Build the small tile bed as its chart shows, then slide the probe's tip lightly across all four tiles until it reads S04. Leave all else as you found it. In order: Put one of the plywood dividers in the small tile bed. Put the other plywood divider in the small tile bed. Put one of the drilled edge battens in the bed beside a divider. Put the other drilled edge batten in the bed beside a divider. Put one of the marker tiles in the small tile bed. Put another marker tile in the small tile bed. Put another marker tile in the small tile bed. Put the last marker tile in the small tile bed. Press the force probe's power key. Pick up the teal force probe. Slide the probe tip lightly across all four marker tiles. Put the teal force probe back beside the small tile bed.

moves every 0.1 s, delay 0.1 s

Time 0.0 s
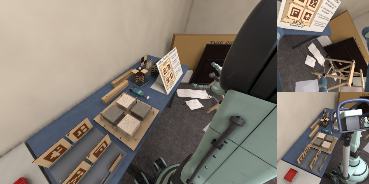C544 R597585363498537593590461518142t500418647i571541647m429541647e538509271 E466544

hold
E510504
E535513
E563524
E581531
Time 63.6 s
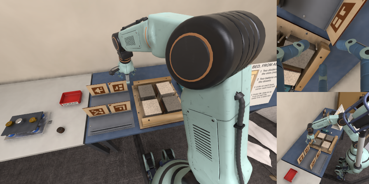C552 R483614363498600510481490598056t500464647i531518647m469518647e529522288 E488553

B498507500
hold
hold
hold
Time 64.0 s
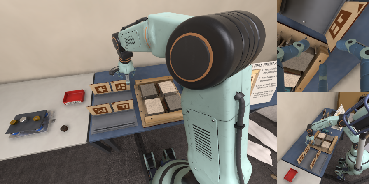C552 R483614363498600510481490598056t500464647i531518647m469518647e529522288 E488553

hold
hold
R496493495501500501500t500510500i491495500m508495500
R492487488502500502500t500512500i489493500m510494500
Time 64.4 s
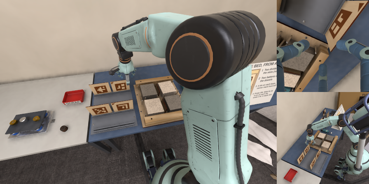C552 R483614363498600510481490598056t500464647i531518647m469518647e528522288 E488553

R485486477506500506500t500512500i490494500m510494500
R477489468509499509500t500505498i494496497m506497498
R472493462509499510500t500515494i482489491m518489492
R469496460508499510500t500504499i495497498m504497498
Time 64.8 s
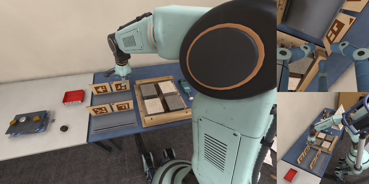C552 R476609354490598518482480596031t500477646i520512647m479512646e532516278 E488553

R466498460t500510497i488493495m512493495
R464499462498499502500t500493503i508505504m493504504
R463501467494500497500i508505504m494504504
R464502471491500492500
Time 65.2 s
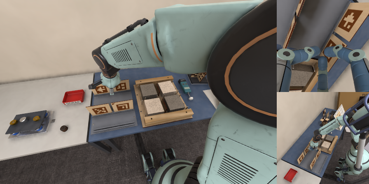C552 R461608338481595524483473595010t500485644i510506642m489506642e533512270 E488553

R468503476489500489500
R471505480488500487500
R477509484489500488500
R482513488492500491500
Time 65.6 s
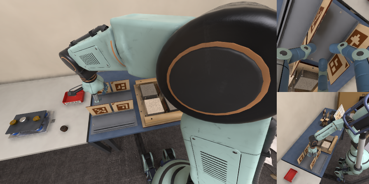C552 R448609326497599510481489598028t500478646i519511646m481511647e519518275 E488553

R489517493495500494500
R494517496497500497500
R498511498
hold
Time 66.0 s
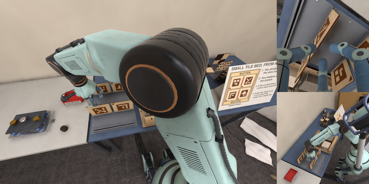C552 R443615322507600502480500598028t500478646i519511646m481511647e510525279 E488553

R500500500500500500500
hold
hold
R500506500
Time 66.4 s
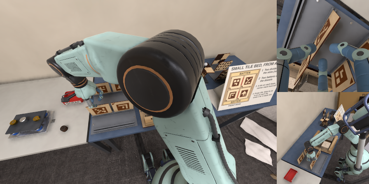C552 R443616322507600501480500598028t500478646i519511646m481511647e509525279 E488553

R499512500
R499515500
R500515500
R500513500
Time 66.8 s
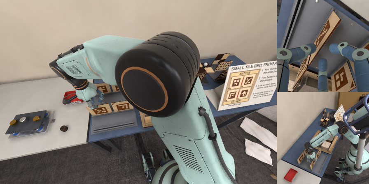C552 R442621322507600501480500598028t500478646i519511646m481511647e508526280 E488553

R500510500
R500506500
hold
hold
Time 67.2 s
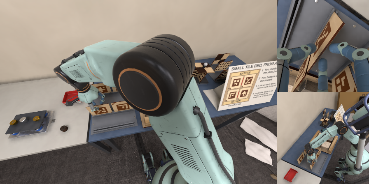C552 R442625322507600501480500598028t500478646i519511646m481511647e507528280 E488553

hold
Rt500504500i496498500m504497500
hold
Rt500504500i496497500m504497500
Rt500504500i496497500m505497500
Rt500504500i496497500m505498500
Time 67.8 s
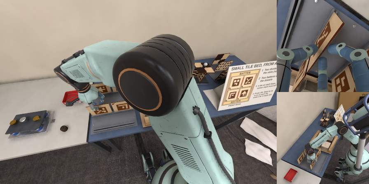C552 R442625322507600501480500598020t500482646i516509647m485509647e507528280 E488553

R500501500t500504500i496498500m505498500
Rt500504501i495498500m505497500
Rt500504501i495498500m505497500
Rt500505500i495497500m505497500
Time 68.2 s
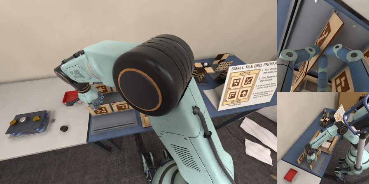C552 R442625322507600501480500598010t500486646i511507647m490506647e507528280 E488553

Rt500501500i495497500m501499500
Rt500500499i495497500m500499499
Rt500505497i496497497m505496496
Rt500511495i492494494m512492493
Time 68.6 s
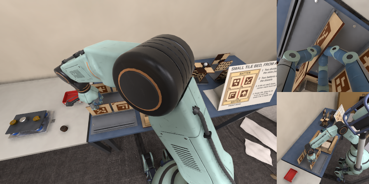C552 R442625322507600501480500598004t500487648i507505648m492505648e507528280 E488553

Rt500516492i487491489m517490489
R500496500i486490489m517489489
R500491499i485490489
R500486499
